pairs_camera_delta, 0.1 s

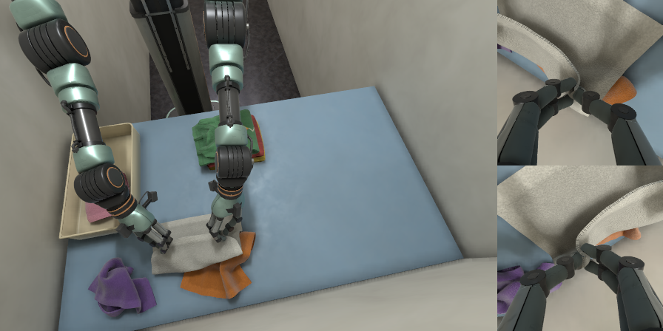R -236 215 630, 34 76 56, 89 -7 -44, 0, tips 0 -4 144, 12 9 146, -12 12 146. L -63 183 644, -12 82 57, 79 -26 55, 0, tips 0 -1 143, 12 -13 147, -12 -16 144. Base. Camera 760, 0 -40 -92

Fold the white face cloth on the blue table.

R: position x=-2 y=-6 z=+19 rotation rx=+3.1 ry=-0.5 rz=-0.1 thumb thumb_x=+0 thumb_y=+26 thumb_z=-18 index index_x=+0 index_y=-21 index_z=-11 middle middle_x=+0 middle_y=-21 middle_z=-10 | L: position x=-3 y=-7 z=+19 rotation rx=+2.0 ry=-0.3 rz=+0.4 grip=+1 thumb thumb_x=+0 thumb_y=-22 thumb_z=-16 index index_x=+0 index_y=+24 index_z=-12 middle middle_x=+0 middle_y=+15 middle_z=-6
